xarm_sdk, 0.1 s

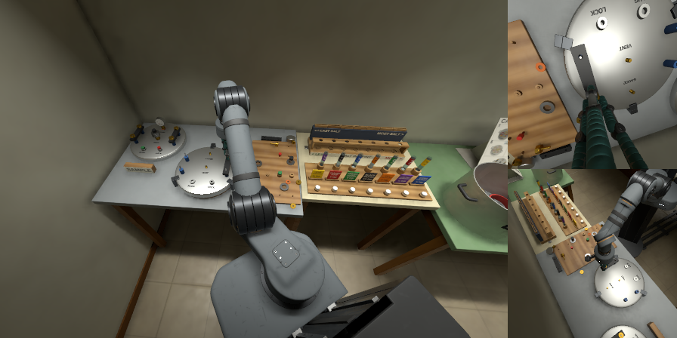R 660 -72 111, 1 8 -100, 10 99 8, 24. Base. Head -28 51. Camera 8 133 832, 55 -29 -78, -47 -88 0
arm.set_servo_cartesian([660.2, -72.1, 110.9, 175.6, -0.1, 174.4])
arm.set_gripper_position(161)
base.move(0.0, 0.0, 0.0)
head.move(-28.0, 51.1)

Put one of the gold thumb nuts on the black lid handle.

arm.set_servo_cartesian([658.5, -71.2, 110.9, 175.3, -0.4, 174.5])
arm.set_gripper_position(263)
base.move(-0.1, 0.0, 0.0)
